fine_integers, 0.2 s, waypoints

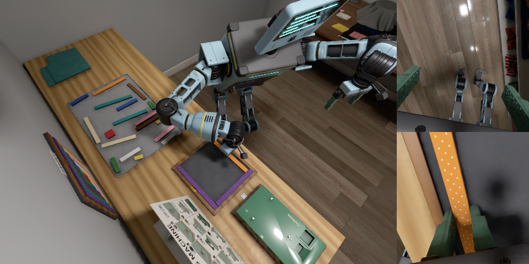R 460 -269 26, -1 1 -100, 45 -89 -1, 21. L 478 182 295, 0 0 -100, 0 -100 0, 110. Base. Camera 849 -564 948, -51 17 -85, 28 96 3
46010,-26937,2593,-30423,-7294,64,2072,47819,18237,29511,31415,12,0,11000,0,0,0

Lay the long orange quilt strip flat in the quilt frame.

46027,-26930,2335,-30422,-7284,71,1287,47840,18238,29502,31416,12,-2,11000,-1,-4,0
